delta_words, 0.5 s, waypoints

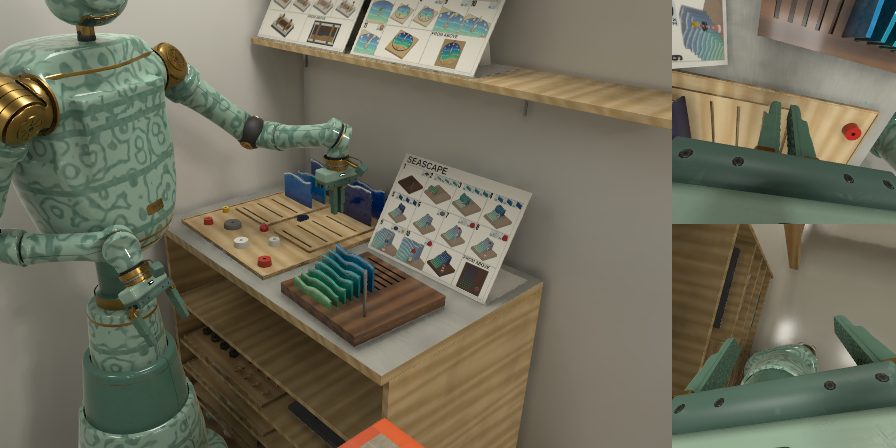R -372 783 1163, 46 87 -18, -36 0 -93, 110. L 6 668 1567, 2 100 0, -79 1 -62, 9. Base. Camera 1707, 0 41 91, 100 -1 0

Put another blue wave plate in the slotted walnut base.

R tipaway 0 L left 41 up 13 away 189 ccw 1 open 1
